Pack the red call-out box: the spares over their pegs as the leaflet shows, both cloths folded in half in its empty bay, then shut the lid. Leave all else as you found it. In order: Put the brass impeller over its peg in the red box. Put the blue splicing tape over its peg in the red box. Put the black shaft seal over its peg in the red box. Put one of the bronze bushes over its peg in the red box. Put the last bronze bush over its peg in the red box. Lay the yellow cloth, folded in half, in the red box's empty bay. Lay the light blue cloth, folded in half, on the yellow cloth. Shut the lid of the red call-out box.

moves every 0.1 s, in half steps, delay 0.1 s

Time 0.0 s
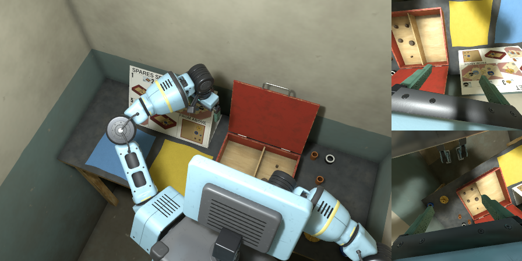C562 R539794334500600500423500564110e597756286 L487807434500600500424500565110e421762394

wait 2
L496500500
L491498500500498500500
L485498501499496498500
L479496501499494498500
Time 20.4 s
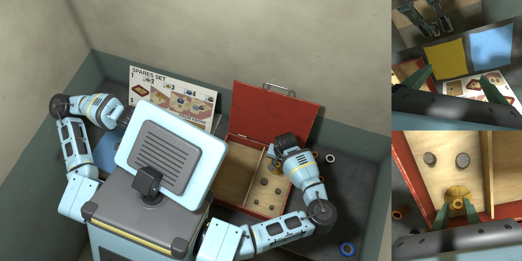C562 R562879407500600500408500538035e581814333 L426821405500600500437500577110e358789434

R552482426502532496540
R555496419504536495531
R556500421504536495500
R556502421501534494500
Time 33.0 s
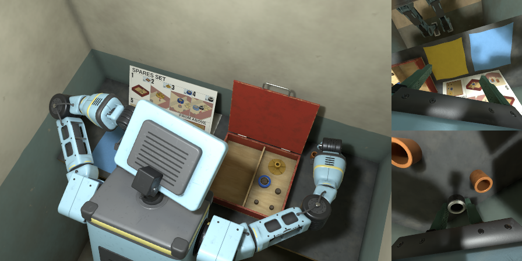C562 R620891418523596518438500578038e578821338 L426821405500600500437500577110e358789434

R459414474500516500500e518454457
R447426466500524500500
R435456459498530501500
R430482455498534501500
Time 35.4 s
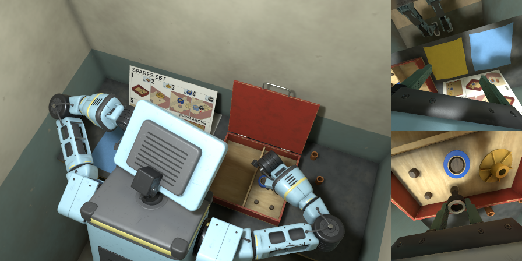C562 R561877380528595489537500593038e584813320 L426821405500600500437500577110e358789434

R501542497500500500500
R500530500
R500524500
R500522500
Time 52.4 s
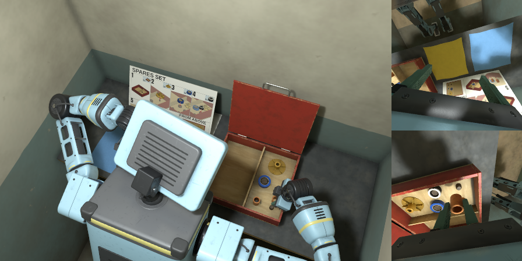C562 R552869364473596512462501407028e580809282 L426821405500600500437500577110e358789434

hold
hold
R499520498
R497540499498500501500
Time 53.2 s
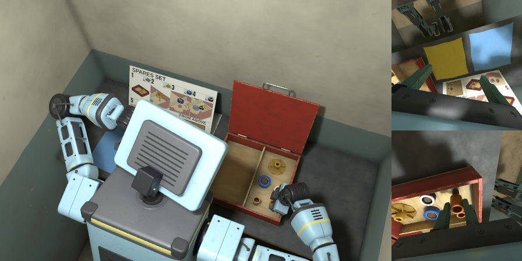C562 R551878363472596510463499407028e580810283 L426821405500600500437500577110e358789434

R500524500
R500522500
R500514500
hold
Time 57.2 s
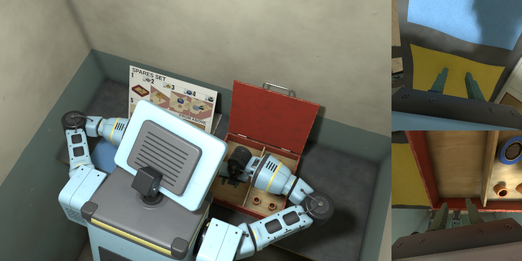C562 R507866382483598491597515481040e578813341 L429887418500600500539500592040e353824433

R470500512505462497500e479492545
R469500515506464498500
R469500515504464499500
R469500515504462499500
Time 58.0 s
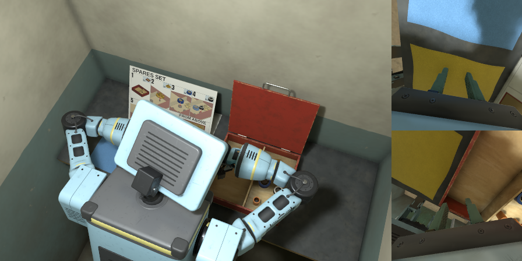C562 R494866389491599492592511537040e568813359 L428887418500600500539500592040e353824433

R469510515506464498500
R469514515506462498500
R469520515506462498500e470502531
R468524516506464498500
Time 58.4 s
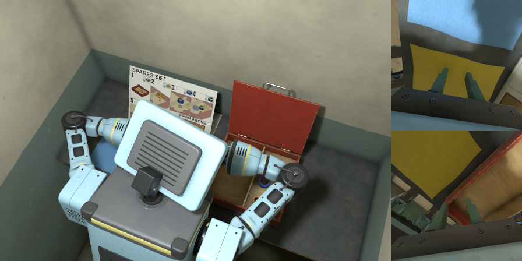C562 R486869392496600494576507564040e560814369 L429887418500600500539500592040e353824433

R469530518506464498500
R468538516506462498500
R469550515506464498500
R469554515506466498500
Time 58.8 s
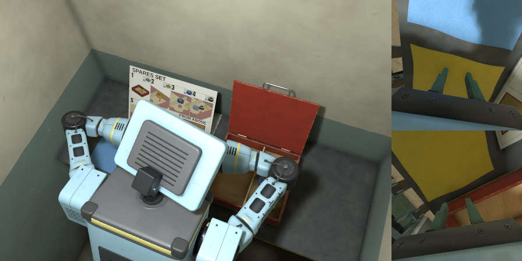C562 R480875396498600497559503581040e555816373 L428887418500600500539500592040e353824433

R475552514504472499500
R482540509504478499500
R491522504
R497508502
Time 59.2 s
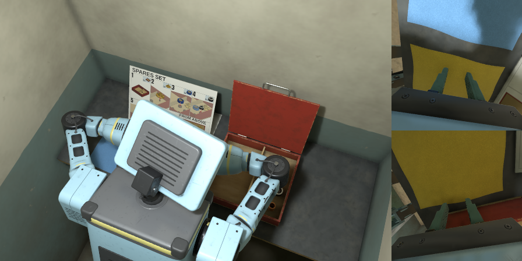C562 R475886398499600500540500592040e549822377 L428887418500600500539500592040e353824433

R498500501500500500500
R500500500
R501502502 L498502501
R499522506497502499500 L497518507500502500500
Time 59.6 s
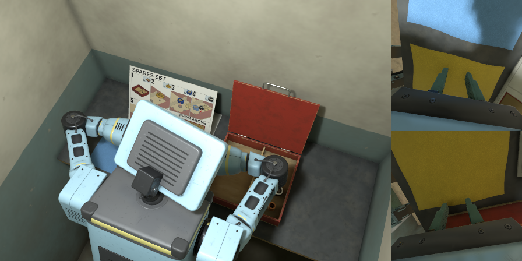C562 R474886399500600501538500592040e548822377 L429887418500600500539500592040e353824433

R495542510497504499500 L498536511
R495546510 L498542511500502500500
R498538508500502500500 L500534507
R499526503 L501522502
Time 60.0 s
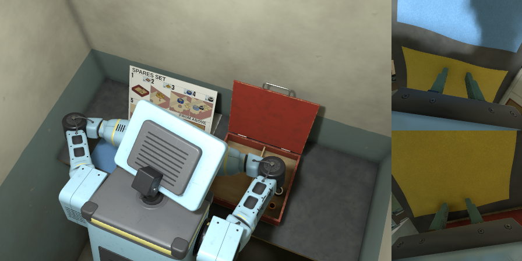C562 R474893400500600499540501592040e547826378 L428893420500600500540500592040e353827432

R500514500 L500512500
R500508500 L500508500
L500510500
L500508500
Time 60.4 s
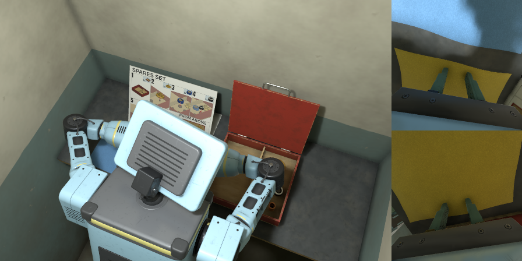C562 R474897401500600500540500591040e546828377 L428896420500600500540500591040e353828432

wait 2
R499508498500500500492 L500508500500500500492
R497508499 L498506501
R496506501500500500492 L497506502
L495506503499500498492
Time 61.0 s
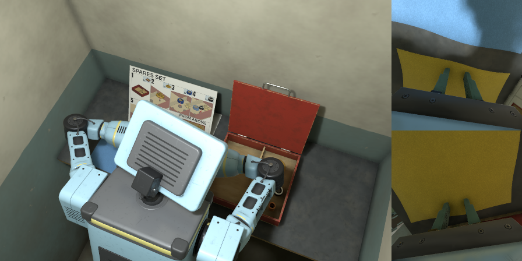C562 R474897401501600500541499591033e546828378 L428896420500600500541500591033e353828432

R497506502498500501492
R495506503 L492506503500500500492
R495506503501500502492
R492508503501500502500 L492508503501500502492
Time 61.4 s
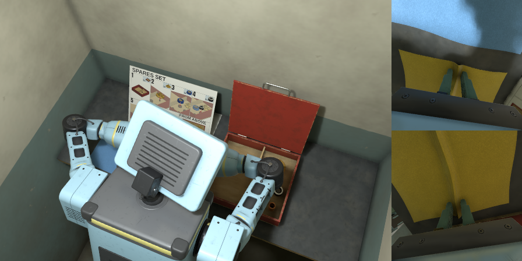C562 R473897401501600500541500591019e545828378 L428896421501600500541500591019e352828432

R494506502500500500495 L491508504
R492506503 L491508504498500501495
R494506502499500503497
R494506502499500503500 L495508503500500500497
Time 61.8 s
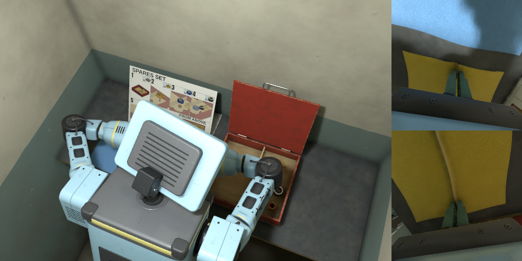C562 R472897401501600500541499591002e544828378 L427896421501600500541500591004e351828431

R497506502
hold
hold
R497486502 L495488503
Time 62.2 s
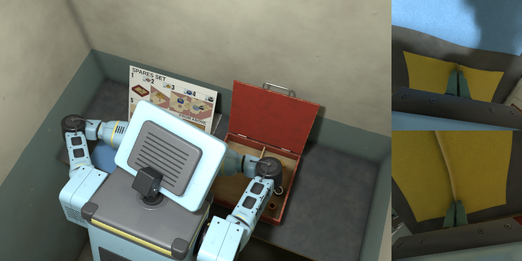C562 R472897401501600500540500591002e544828378 L427896421501600500541499591003e351828431

R497464502 L495464503
R500436500 L498436501
R502418499 L502418499
R502412499 L502410499
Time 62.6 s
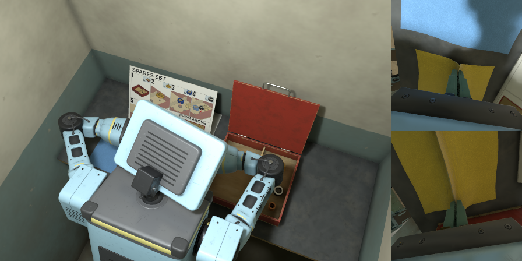C562 R472884402500600500541500591002e546822379 L426884421501600500541499591003e350823432

R502412499 L500410500499498503500e503452508
R505412504500496500500 L501412497498494501500e504450507
R509412511500488500500 L501412494498490501500
R513420520499478498500 L502420489500480500500
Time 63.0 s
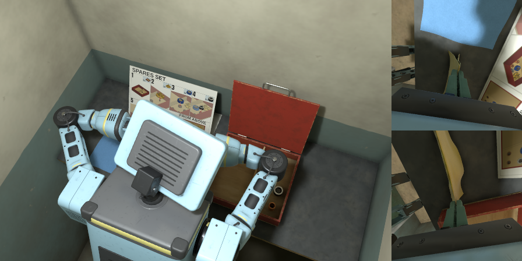C562 R473868402500600501539500592002e546814379 L427867421500600500538500592003e350815433

R518430531499470498500 L505430482500470500500
R521448536500466500500 L507450478498466501500
R521464539500464500500 L509466477498464501500
R519478540500464500500 L512478478500464500500
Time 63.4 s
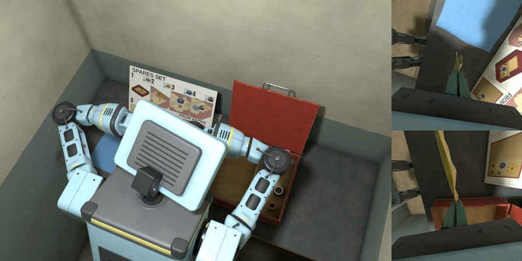C562 R476854409500600500517500599002e547806379 L428853417500600500517500598003e353808434

R516484540502464499500 L513484480500464500500
R513490539503464501500 L515490479500464500500
R510492541501464502500e493492504 L518492476500464500500e526482507
R509496539500464500500 L521494477500464500500
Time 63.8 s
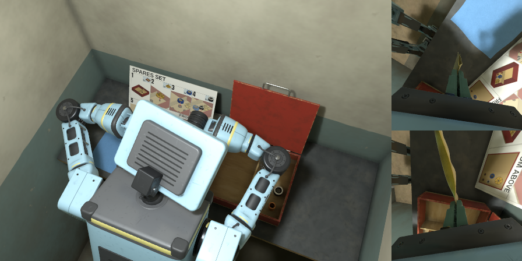C562 R480851417500600500490500600002e547804379 L431850412500600501490499600003e357805436

R506496539502464499500 L522496479500464500500
R505498537502464499500 L523498480500464500500
R503496538500464500500 L525496479500462500500
R501496538501462502500 L527496480500462500500
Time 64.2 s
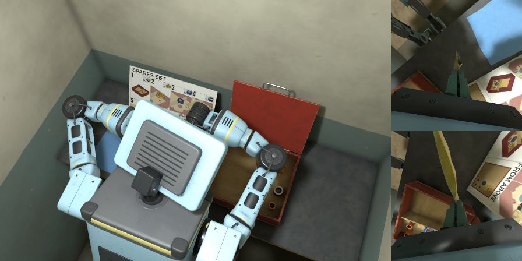C562 R481850426500600500464500593002e544804381 L435849408499600501464499593003e365802438

R498496534501462502500 L529498481500464500500
R497496533502464499500 L531498482500464500500
R496498534502464499500 L532496484500464500500
R495498532500464500500 L533496485500464500500
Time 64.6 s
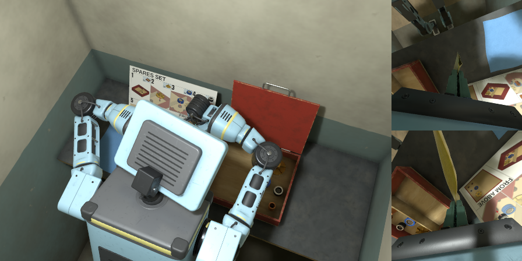C562 R481849433500600501440500580002e540803383 L442848404499600501440499580003e374800439

R494496530500464500500 L536496486499464498500
R492496529502464499500 L537496488499464498500
R490496528503464501500 L538496489500464500500
R488496525501464502500 L539498491502464499500
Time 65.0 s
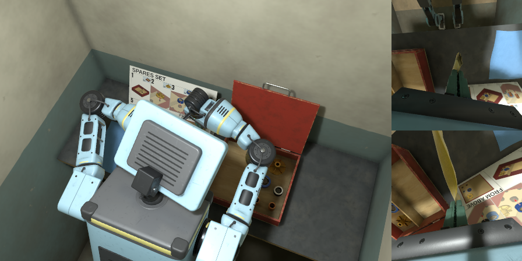C562 R479848440500600501421500561002e535803386 L449847401499600500421499561003e383798440

R488496522500464500500 L541498493502464499500e540482495
R489498519500468500500 L536498496500468500500
R491498515502474499500 L528496496500476500500
R494500509 L516498499500486500500
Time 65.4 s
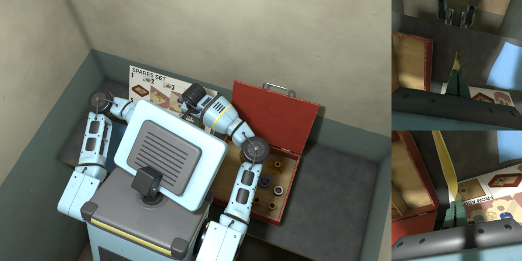C562 R477847444499600500408499540002e530802388 L458847399499600501408499540002e392795439

R497498502500496500500
R500500500 L500500500
hold
hold
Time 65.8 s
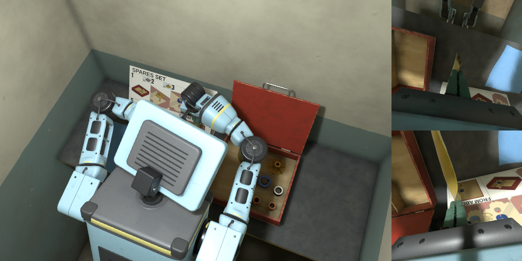C562 R476847445500600501407499536002e528802388 L459847399499600501407499536002e394794439

hold
hold
hold
hold
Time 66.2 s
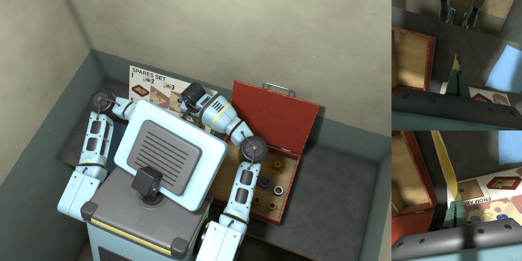C562 R476847445500600501407499537002e528802388 L459847399499600501407499536002e394794439

B500498500
B500493500
B500487500
B500480500
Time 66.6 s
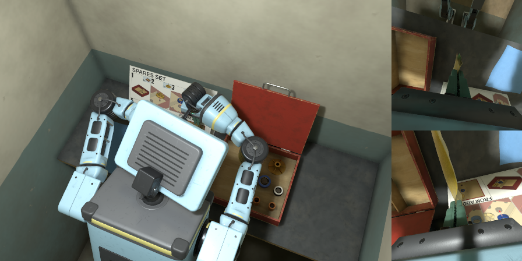C562 R478847444500600500407500537002e530802388 L460847399499600501407499536002e395794438

B500474501
B500470501
B500467501
B501466500
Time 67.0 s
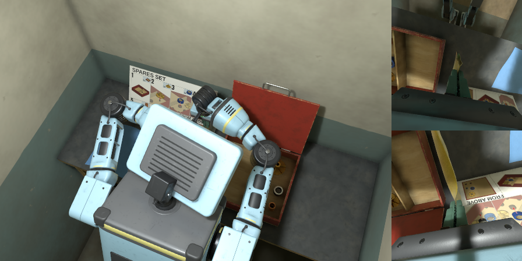C562 R488847440500600501407499536002e539802384 L471847394499600501407499536002e404794434

B501466500
B500468501
B500471501
B500476500
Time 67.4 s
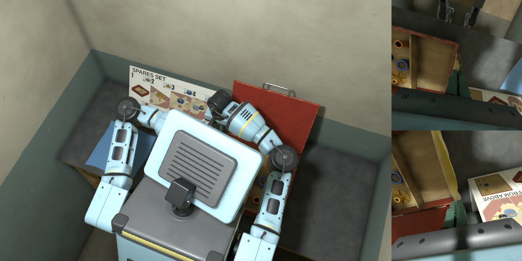C562 R502847435499600501407499536002e552802379 L485847389499600501407498536002e418794429

B500482500
B500488500
hold
hold
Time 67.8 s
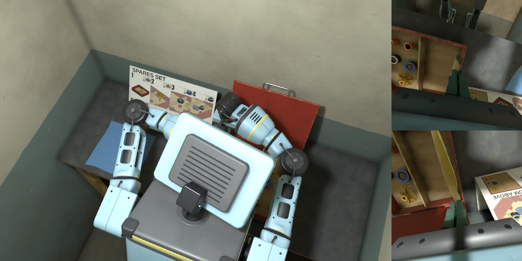C562 R509847432499600501407499536002e560802376 L491847386499600501407498536002e425794426

hold
hold
hold
hold
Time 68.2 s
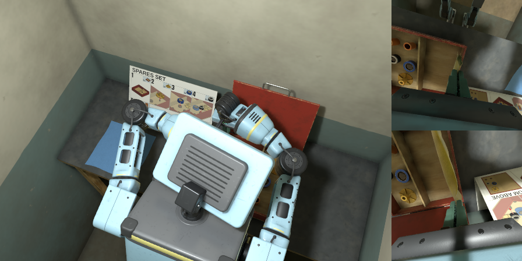C562 R508847432500600501407499536002e560802376 L490847387499600501407499536002e425794426

hold
hold
hold
hold
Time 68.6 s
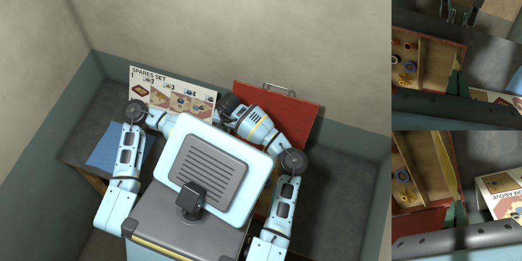C562 R508847432500600501407499536002e560802376 L491847387499600501407499536002e425794426

hold
hold
hold
hold
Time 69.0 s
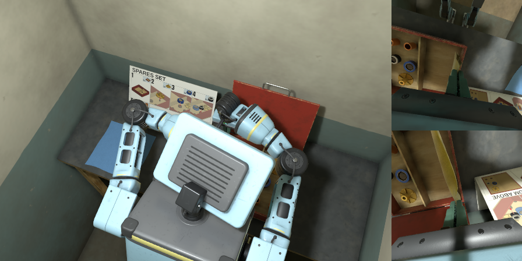C562 R508847432500600501407499536002e560802376 L491847387499600501407499536002e425794426

hold
hold
hold
hold
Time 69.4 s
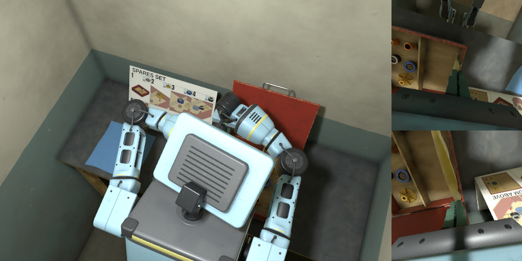C562 R508847432500600501407499536002e560802376 L491847387499600501407499536002e425794426

hold
hold
hold
hold
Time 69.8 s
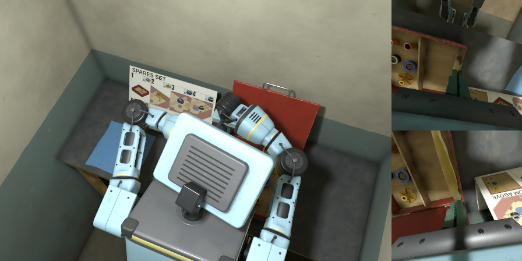C562 R508847432500600501407499536002e560802376 L491847387499600501407499536002e425794426

hold
hold
hold
hold
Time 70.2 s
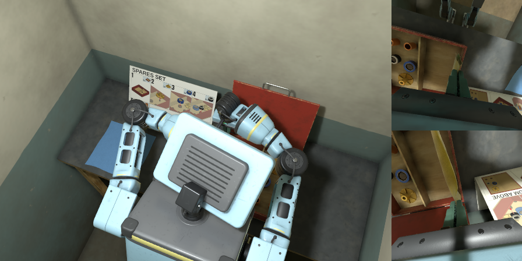C562 R508847432500600501407499536002e560802376 L491847387499600501407499536002e425794426

hold
R501518502 L501518502
R504538502 L501538502
R507558503500502500500 L502556503500502500500
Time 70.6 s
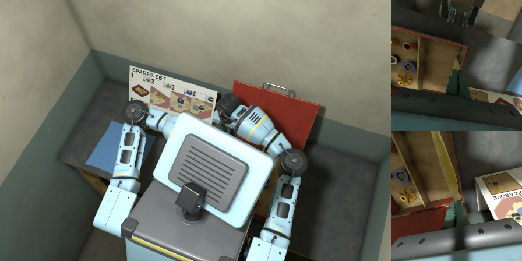C562 R508850432500600500407500536002e560803376 L491849387499600501407499536002e425795426

R507564503 L505564504
R510568501 L508568502
R514562500 L512564500
R523552495 L522554493
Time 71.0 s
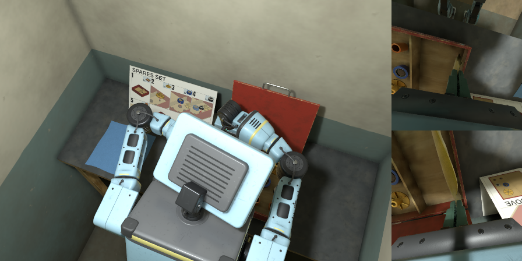C562 R510863433500600501407500537002e562810375 L492863387499600501407499537002e427803427

R530544488 L531544489
R535540484 L536540486
R536540486 L535538484
R535538487 L534538486e538518489
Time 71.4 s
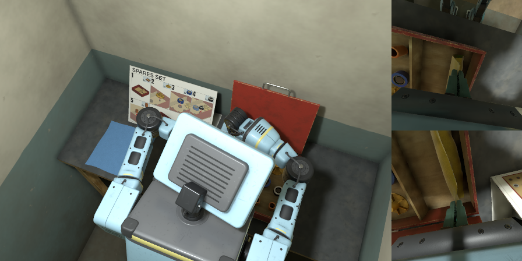C562 R517873430500600501407499537002e568815373 L499873385499600501407498537002e434810426

R534538486 L535538487e538516489
R535538487 L535538487
R532538487 L532538487
R528532489501502502500 L528534489501500502500
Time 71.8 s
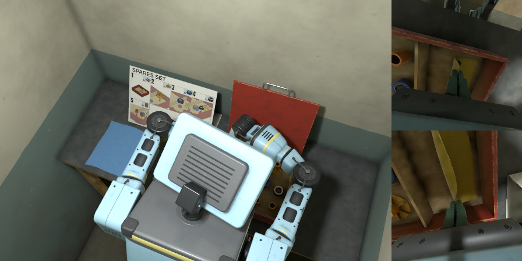C562 R524882427500600501407499537002e574820369 L506881382499600501407498537002e442814423

R527532490502502503500 L526532488502500503500
R525532491500500504500 L527530490502500503500
R525532491500500504500 L524532489502500503500
R522528490502500503500 L522530490502500503500
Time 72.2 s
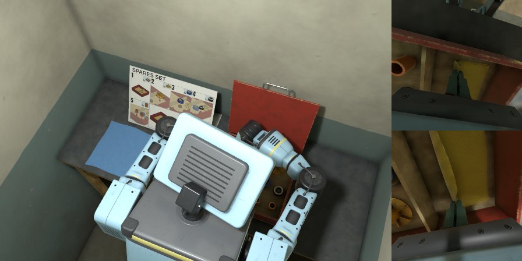C562 R530889425497600501407497538002e579824365 L512888380496600502407496537002e449819420

R519524493502500503500 L519524493502500503500
R511514495 L511514495
hold
hold
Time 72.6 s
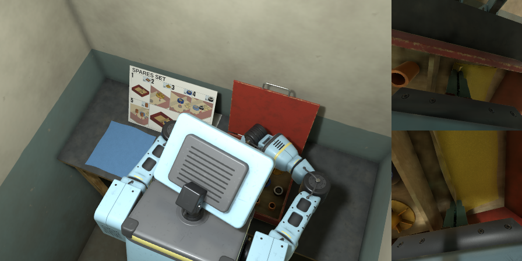C562 R533892424495600503408494538002e583826362 L515892378494600503407493537002e455822417

hold
hold
R500500500
hold
hold
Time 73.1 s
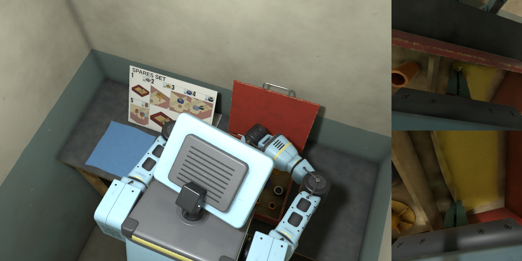C562 R533892424495600502408495538002e583826362 L515892378494600503407494537002e455822417

hold
hold
R500500500
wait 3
R500500500500500500511 L500500500500500500511
hold
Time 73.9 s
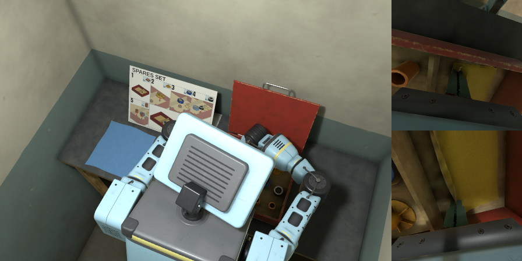C562 R533892424495600502408495538002e583826362 L515892378494600503407494537002e455822417

hold
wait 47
R502502499 L503500501
R512504497498500497500 L512496497498500497500
R522504493497498492500 L522490493495502492500
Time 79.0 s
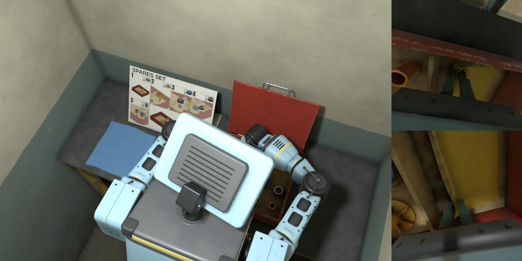C562 R533892424495600502408495538013e583826362 L515892378494600503407494537013e455822417

R519484493 L517474494
R511462495498500497500 L509458496498500497500
R504438500 L504438500
R499428498 L500430500
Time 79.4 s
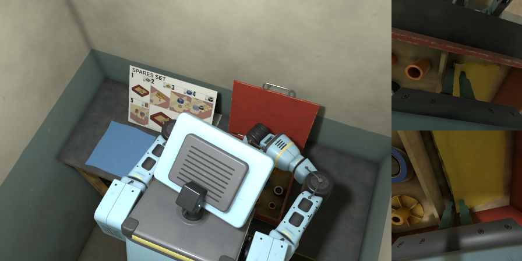C562 R537888423499600501407499537013e584823361 L519887377498600501407498538013e455820417

R500436500 L500438500
R500456500 L498456501e498470504
R499474503500510500500 L487474513500508500500
R494484506500520500527 L473484529500518500527
